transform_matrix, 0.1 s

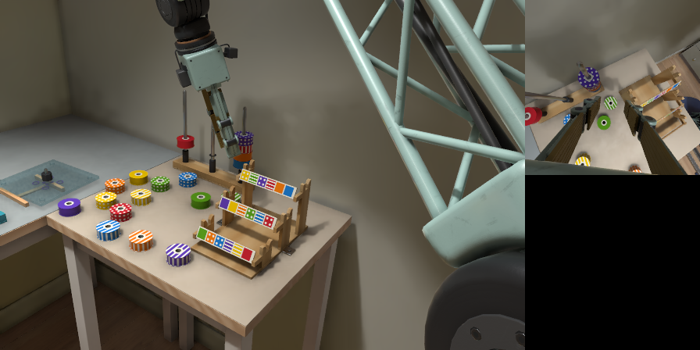R 719 -555 175, -20 -23 -95, -81 58 3, 60. Base. Camera 100 252 596, 48 -76 -44, -83 -56 7
matrix: -0.545 -0.813 -0.204 0.719 -0.779 0.581 -0.234 -0.555 0.309 0.032 -0.951 0.175; gripper: 0.060
base: 0.000 0.000 0.000

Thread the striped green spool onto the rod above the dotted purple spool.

matrix: -0.624 -0.745 -0.236 0.718 -0.703 0.667 -0.246 -0.555 0.341 0.012 -0.940 0.123
